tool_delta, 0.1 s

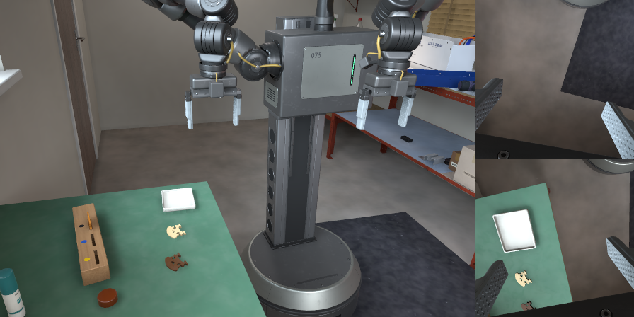R -58 302 892, -1 100 2, 96 0 29, 110. L 363 283 851, -1 100 0, 96 1 27, 110. Camera 518, 1 41 91, 100 -2 0

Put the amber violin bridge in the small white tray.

R500501521500500500500 L500501522500500500500
